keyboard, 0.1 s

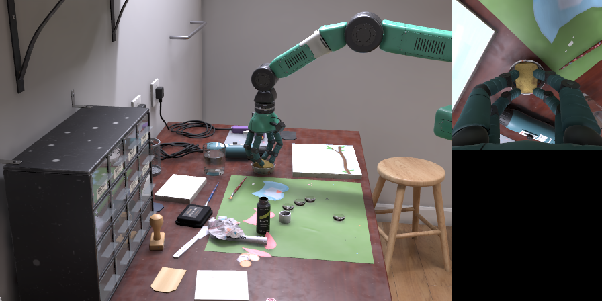R 116 653 1703, 0 100 0, -82 0 -57, 22, tips 18 -19 146, 18 19 147, -18 19 147, -18 -19 146. Camera 695, 0 35 94, 100 0 0

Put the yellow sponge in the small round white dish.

-
